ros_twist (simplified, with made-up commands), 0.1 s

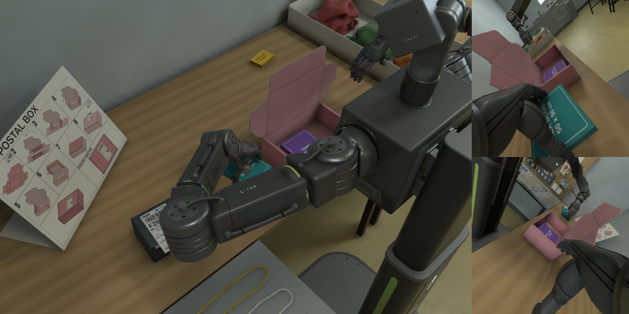R 362 -364 142, 0 3 -100, -1 100 3, 81, tips 13 -30 91, 17 109 91, 3 109 92, -11 110 89, -26 104 71. L 340 188 110, 0 -2 -100, -19 98 -2, 81, tips 13 15 101, 17 -94 102, 3 -92 104, -10 -92 101, -23 -86 87. Base. Camera -261 759 1076, 50 -44 -74, -66 -76 1

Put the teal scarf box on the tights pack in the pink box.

right_twist: {linear: {x: 0.000, y: 0.000, z: 0.000}, angular: {x: 0.00, y: 0.00, z: 0.00}}
right_gripper: {position: 0.081}
right_thumb: {thumb_x: 0.000, thumb_y: 0.000, thumb_z: 0.000}
right_index: {index_x: 0.000, index_y: 0.000, index_z: 0.000}
right_middle: {middle_x: 0.000, middle_y: 0.000, middle_z: 0.000}
right_ring: {ring_x: 0.000, ring_y: 0.000, ring_z: 0.000}
right_little: {little_x: 0.000, little_y: 0.000, little_z: 0.000}
left_twist: {linear: {x: -0.010, y: -0.239, z: -0.003}, angular: {x: 0.03, y: 0.01, z: -0.38}}
left_gripper: {position: 0.081}
left_thumb: {thumb_x: 0.000, thumb_y: 0.000, thumb_z: 0.000}
left_index: {index_x: 0.000, index_y: 0.000, index_z: 0.000}
left_middle: {middle_x: 0.000, middle_y: 0.000, middle_z: 0.000}
left_ring: {ring_x: 0.000, ring_y: 0.000, ring_z: 0.000}
left_little: {little_x: 0.000, little_y: 0.000, little_z: 0.000}
cmd_vel: {linear: {x: 0.000, y: 0.000}, angular: {z: 0.00}}
